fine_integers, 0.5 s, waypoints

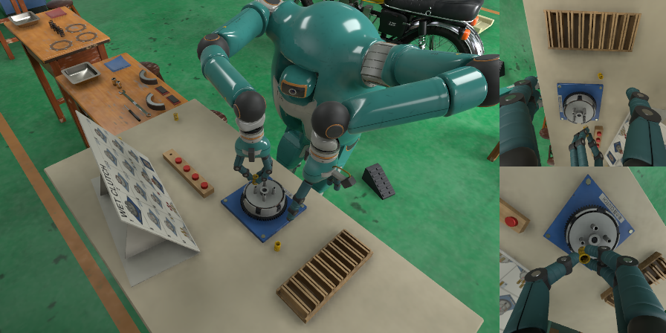R 448 161 141, -5 5 -100, -71 70 7, 6, tips 0 -13 145, 12 11 146, -12 11 146. L 427 348 205, 0 1 -100, 100 0 0, 126, tips 0 76 145, 12 -74 146, -12 -74 147. Base. Camera 882 630 848, -46 -52 -72, -76 65 1
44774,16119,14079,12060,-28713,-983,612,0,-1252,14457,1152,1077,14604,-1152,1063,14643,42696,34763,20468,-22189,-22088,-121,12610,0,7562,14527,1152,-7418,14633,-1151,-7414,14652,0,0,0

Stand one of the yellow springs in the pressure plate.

44295,15782,11144,12066,-28723,-1117,0,0,-139,13973,1151,258,14278,-1152,175,14282,42695,34762,20464,-22188,-22088,-121,12610,0,7587,14464,1152,-7347,14638,-1151,-7322,14632,11,1,2
